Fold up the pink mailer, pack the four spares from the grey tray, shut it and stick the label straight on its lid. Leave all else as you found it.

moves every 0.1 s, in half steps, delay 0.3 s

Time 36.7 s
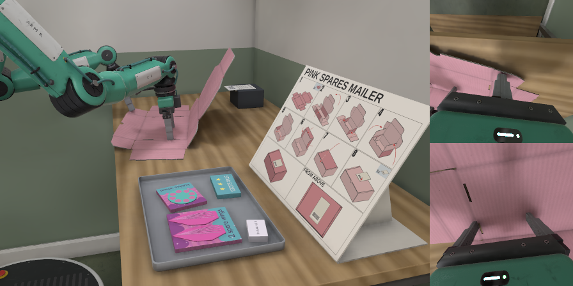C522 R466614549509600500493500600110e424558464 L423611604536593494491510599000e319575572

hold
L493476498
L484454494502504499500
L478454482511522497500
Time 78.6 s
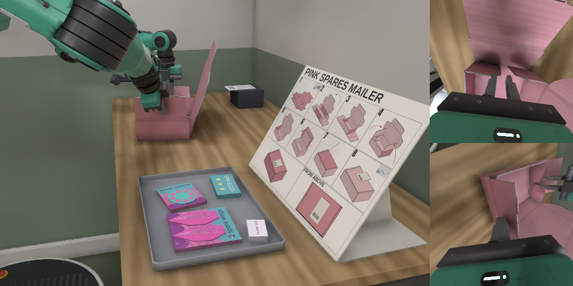C522 R463588526515576564497436577000e456520403 L457600596499600500600501503021e367551617

hold
R502500499
hold
hold
hold
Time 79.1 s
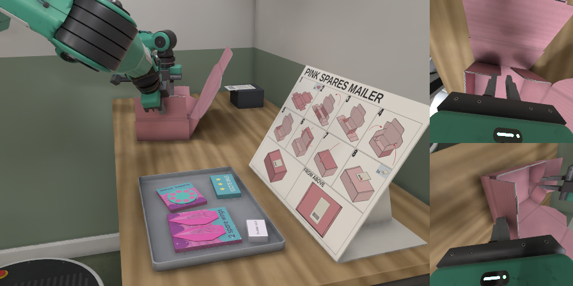C522 R464588526515576564497436577000e456520403 L457600596499600500600501503020e368551617

L499498498
L500480500
L501464502
L499456504499500498540
L499460511499500498540
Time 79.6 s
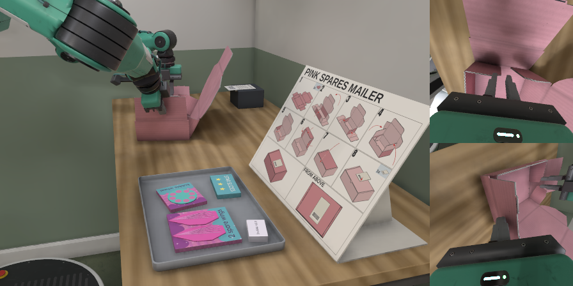C522 R464589526515576563498436577000e456520403 L457599596499600500600501503020e368551618

L503470516501500496540
L503484511501500496540
L501494504499500498532
hold
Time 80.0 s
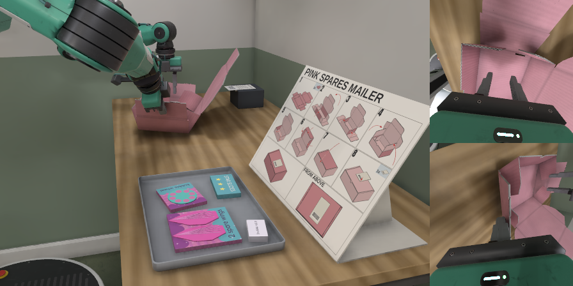C522 R464588526515576563497436577000e456520403 L458591598501600500600499503062e368548621

hold
hold
hold
R488512493501502502500 L498480507
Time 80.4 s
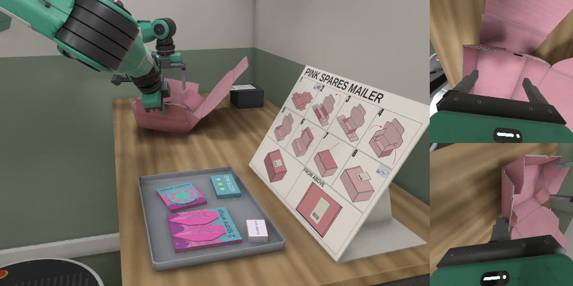C522 R464589526515576563497436577000e456520403 L458590599502600500600498503102e368548621

R477526486501504504500 L500462515500500500503
R473532481501506504500 L503464524500502500500
R475532480501506504500 L507478531500506500504
R476534484501504504500 L510490539500508500500
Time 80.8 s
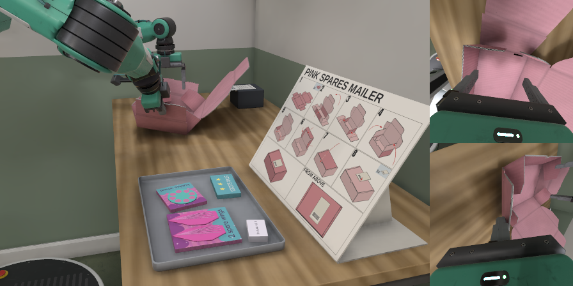C522 R462591525515576563499436577000e454523401 L458587600502600500600498503102e368547622

R477534486 L512498540500510500500
R480534487502500501500e488516493 L510512534502508499500
R482532489 L505520524502506499500
R487522491501500502500 L501514510
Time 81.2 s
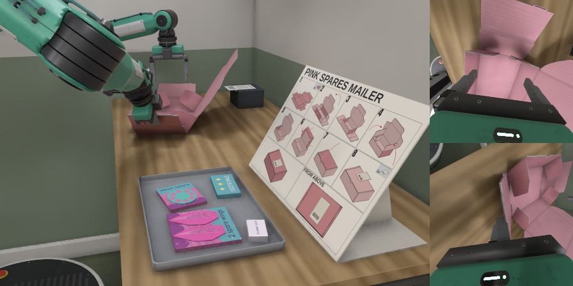C522 R457598522515576563504435576000e449529398 L460583608502600499600498499108e369543625

L499502502500500500500
hold
hold
hold
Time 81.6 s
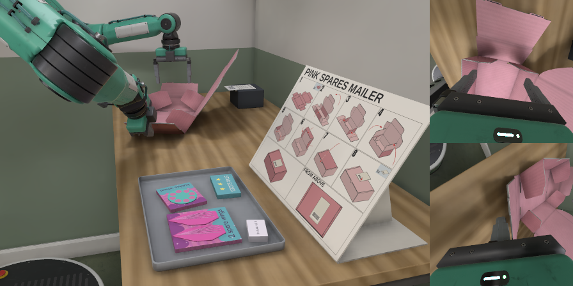C522 R454604520514575564504435576000e448531398 L462586612502600500600498495108e369543626

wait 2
R497496497
hold
R499498498
hold
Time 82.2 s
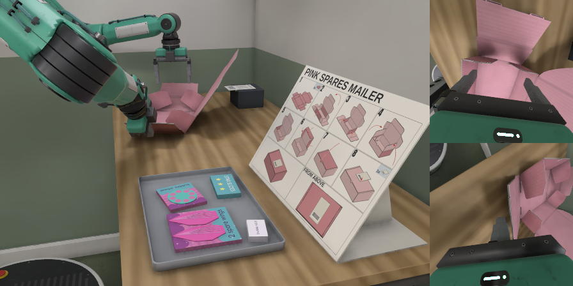C522 R454604520514575564504435576000e448531398 L462586612502600500600498495108e369543626

L499498498
L500502500
R496498501 L508518506499504498500
R497496503 L515536514501508496500
R497496505500502500500 L512538511501506496500
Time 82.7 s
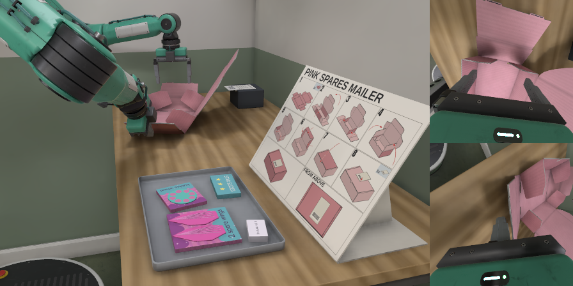C522 R454604520514575564504435576000e448531397 L462587613502600500600498495108e369543626

R497494505 L503532503e500512485
R495494506499502498500 L497520497
R495496506 L494510495500500500494
R497496505500502500500 L493512496
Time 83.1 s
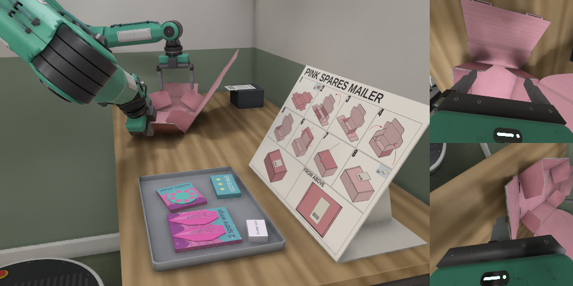C522 R454603521514576564505435576000e448531398 L465594615504600500600496491108e370544624

R499496504500502500500 L493514496499500498489
R497496505500502500500 L492514494
R495496506499502498500 L492514494500500500491
R497494505498502499500 L492516494
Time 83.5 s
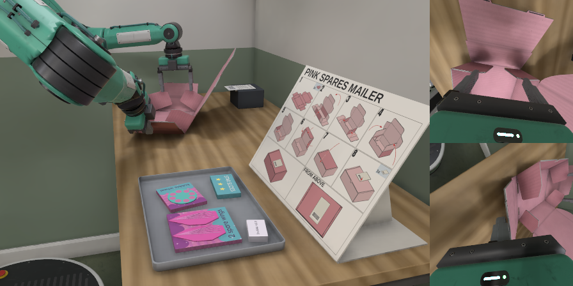C522 R454603522516576564506435576000e447532399 L464595614505600500599495491093e369545623

R497494505 L492514494498500501491
R498494507500502500500
R498496507
R499498502500502500500
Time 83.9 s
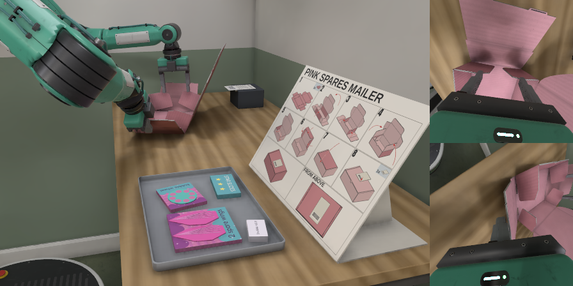C522 R453602523517576562506436576000e447533400 L464596614506600500599494491073e368545623

R498498501
hold
hold
hold
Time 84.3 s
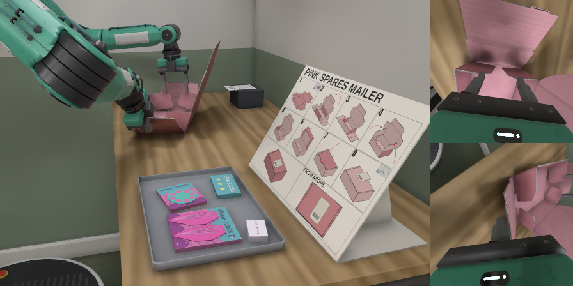C522 R453601524518576562508436576000e447534401 L464596613506600500599494491073e368545623

R504482513499500498500 L493512498500500500500
R510468526 L493514496500500500495
R512464532499502498500 L493514496
R512466532499504496500e519490530 L493516496498500501491
R510470533 L492516494
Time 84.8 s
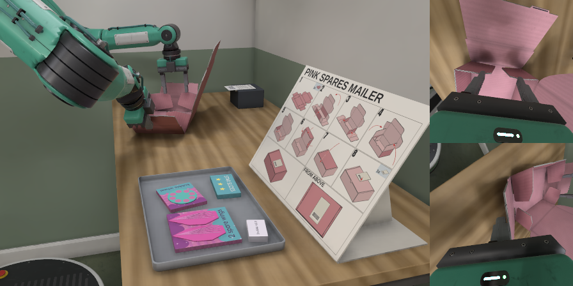C522 R454598527519576562507436576000e448533403 L463596613506600500599494490070e368545623

R510474534501502498500 L492514494500500500495
R510478534 L490516495
R510482533499502498500 L493516496499498502494
R509486531 L491518497
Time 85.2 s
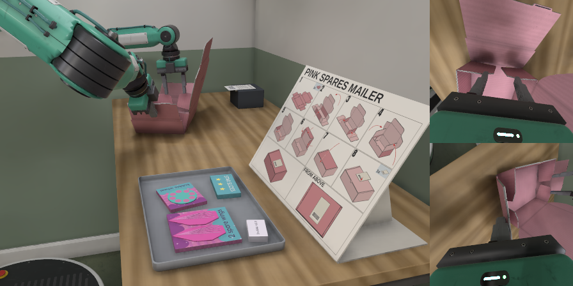C522 R457592535521576562507436576000e452532410 L463597613507600500599493490053e367546623

R508490527499500498500 L493516496499500504495
R505494515 L493518496
L493518498499500504500
R500498500
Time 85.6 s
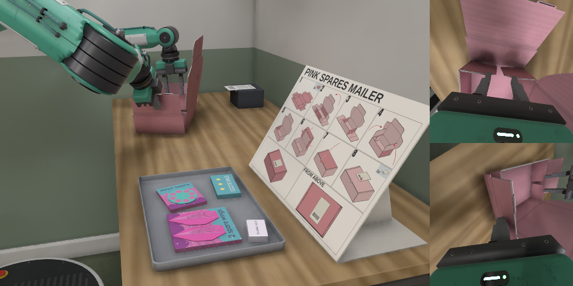C522 R459589541523576561507436577000e453532417 L462598612506600500599494491039e366546623

L493516498501500504495
hold
hold
hold
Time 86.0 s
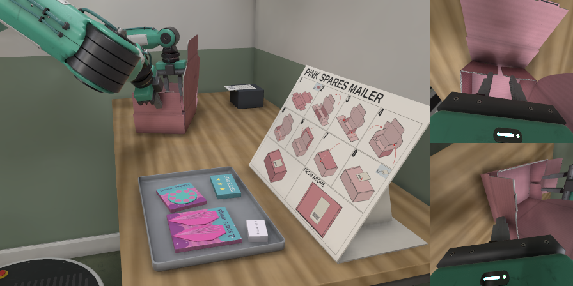C522 R459588542523576561507436577000e454532417 L462599612505600500599495491031e367547623

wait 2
R503514510503506495540
R506526521505510490540e484530522
R507524531503510489540e485530534
R507516536498510488525
R503510539497510489500
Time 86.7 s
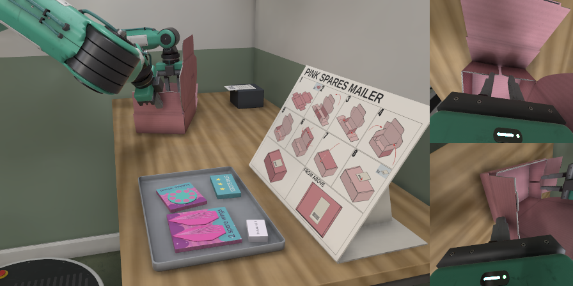C522 R460591543526574561508435576008e452535419 L462599612505600500599495491031e367547623

R503508537492510488500
R502512529478508490500
R499512517460504493500e516478583
R499512511453504495500e519468592
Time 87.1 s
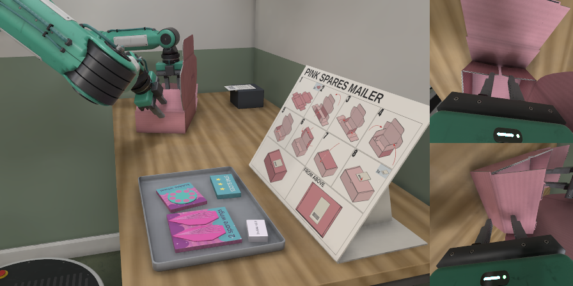C522 R461594551537572558508435576043e449541429 L462599612505600500599495491032e367547623

R500514506453504495500e511472593
R499518504452504493500
R499524502452504492500
R500534500453504489500
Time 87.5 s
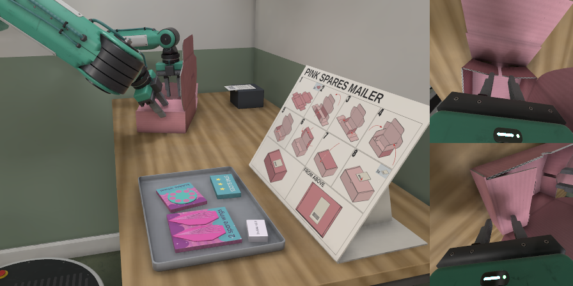C522 R461596554544583534508459591043e452536447 L462599612505600500599495491032e367547623

R499542496459502489497
R498544494472502492500e476502553
R498540492486500494500
R498524488494500495493
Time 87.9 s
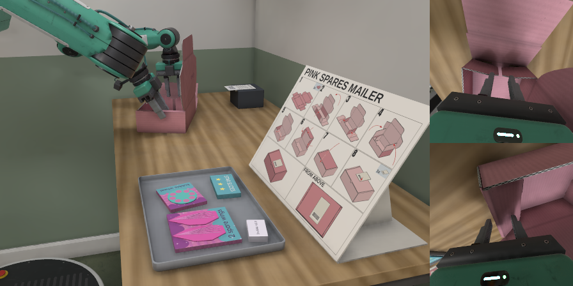C522 R461601555551586504509490599043e448535466 L462599612504600500599496491032e367547623

R498508486498500499485
R500500485
R500496487500500500474
R499494490
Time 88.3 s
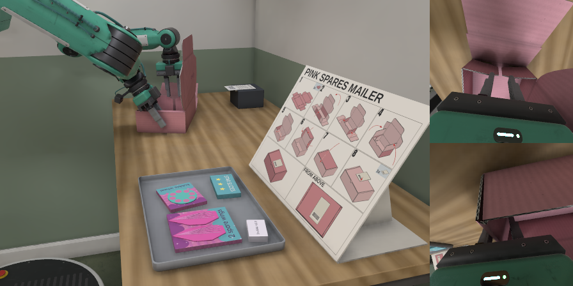C522 R461608554555584495510500600026e445536469 L462599612504600500599496491032e367546623

R500494492
R500494494
hold
hold
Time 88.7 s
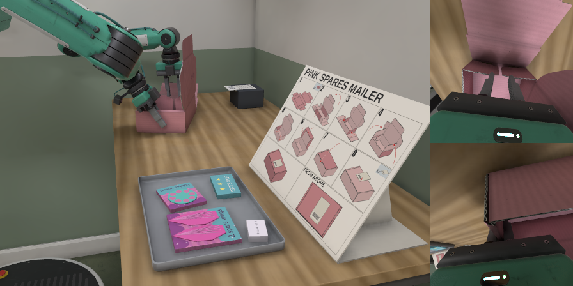C522 R461608552554584495510500600009e446536467 L462599612504600500599496491032e367546623

R501506496500500494507
R501514496501500489500
R499518498498500488500
R499526496498500492500
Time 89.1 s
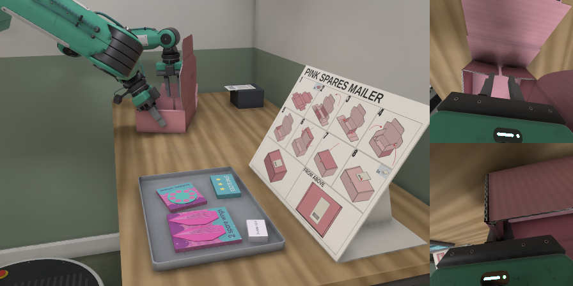C522 R461608552555583495509500600009e446536467 L462599612504600500599496491032e367546623

R498534499500500494500
R499538496
R499536496498500492500
hold
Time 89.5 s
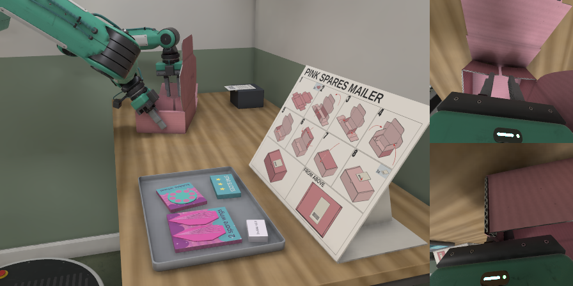C522 R461610552559581494510500600009e444537468 L462599612505600500599496491032e367546622

R501532496498500488500
hold
hold
hold
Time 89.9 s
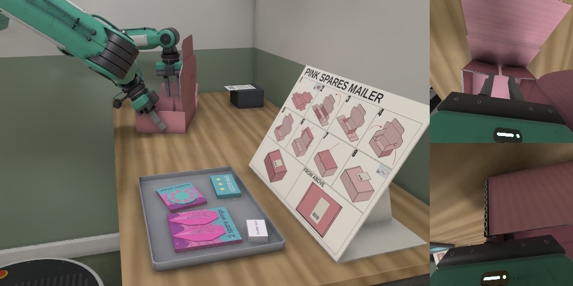C522 R461610552557582495510500600010e444537468 L462599612505600500599495491032e367546622

R501524498500500492490e494504508 L496496499499500502500
R501518498499500496500 L493480498500500506500
R501510498500500500500 L495466497500500506500
R502502491501500502500 L495462491499498504500
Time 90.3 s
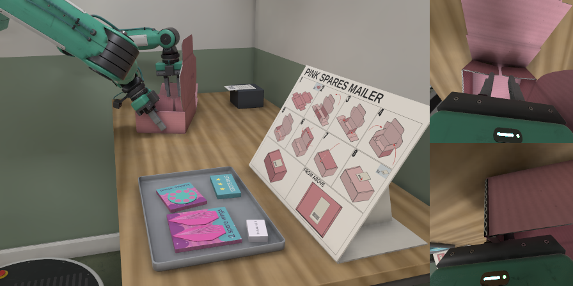C522 R461611552557582495510500600009e444537468 L462599612504600500599496490033e368546623

R509502466501498502500 L498474465
R515502437 L504488438501498502500
R512502423500498500500e527492436 L507496425501496502500
R514502423500496500500 L506498423500496500500
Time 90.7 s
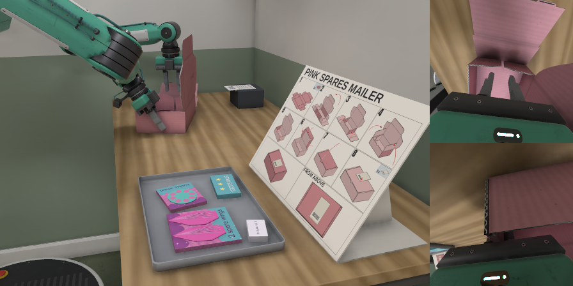C522 R462611550555583495509500600009e446537465 L461593609500600499600499491033e369546623

R514502427 L505500427500496500500
R512502428498498499500 L504500430500496500500
R514502427498496499500e516488435 L503498428
R515502425e515484433 L505498425500498500500
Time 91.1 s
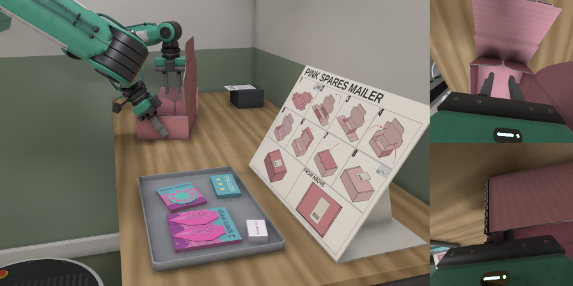C522 R464611535555583497506499600009e451536453 L463592595500600500600500494033e372548618

R515502425499498498500e511486432 L507500425500496500500
R515502425499496498500e509486433 L507500427500496500500
R515502425499496498500e507484431 L505500427500496500500
R514502427e503484434 L505498425500496500500
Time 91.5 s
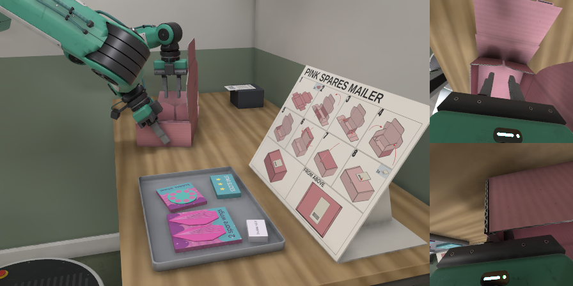C522 R468611518555584498504500600009e455533433 L464592577500600500600500497033e378553609

R514502427499498498500e499482435 L505498427500496500500
R514502427499496498500e497480434 L503500428
R516502426499496498500e494480433 L503500428499498498500
R513502433499496498500e495482441 L505500434500496500500
